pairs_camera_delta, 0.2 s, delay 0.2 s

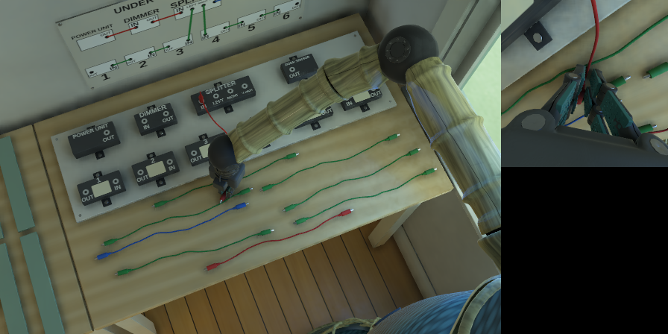R -61 52 1636, -1 37 93, 89 42 -16, 11. Camera 1571, 0 -35 -94

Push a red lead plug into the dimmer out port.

position x=-16 y=-29 z=-34 rotation rx=+6.7 ry=-9.1 rz=-5.8 grip=-11
